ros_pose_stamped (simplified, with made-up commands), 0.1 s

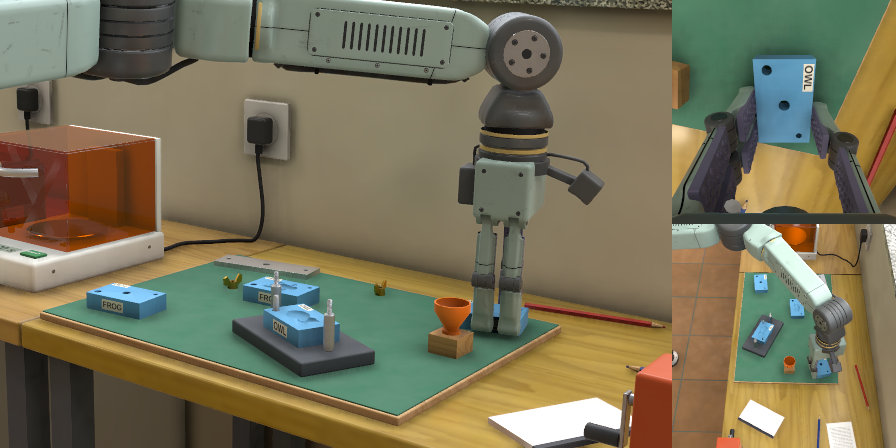R 869 -102 31, 0 1 -100, 89 46 1, 41. Camera 52 -766 346, 65 72 -22, 75 -66 3
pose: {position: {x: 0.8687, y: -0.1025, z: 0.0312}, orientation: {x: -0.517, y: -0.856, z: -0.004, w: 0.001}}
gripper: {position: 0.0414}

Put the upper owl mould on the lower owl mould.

pose: {position: {x: 0.8653, y: -0.1019, z: 0.0553}, orientation: {x: -0.521, y: -0.854, z: -0.004, w: 0.001}}
gripper: {position: 0.0338}
